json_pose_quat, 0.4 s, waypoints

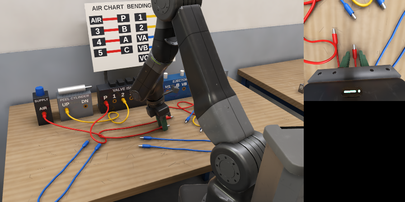R 503 147 15, 10 -24 -96, -91 -41 0, 28. Base. Camera -433 259 642, 88 -6 -48, -6 -100 2
{"arm": {"position": [0.503, 0.147, 0.015], "rotation": [0.074, 0.831, -0.540, 0.110], "gripper": 0.028}, "base": [0.000, 0.000, 0.000]}

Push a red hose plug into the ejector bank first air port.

{"arm": {"position": [0.503, 0.147, 0.018], "rotation": [0.073, 0.831, -0.540, 0.110], "gripper": 0.000}}
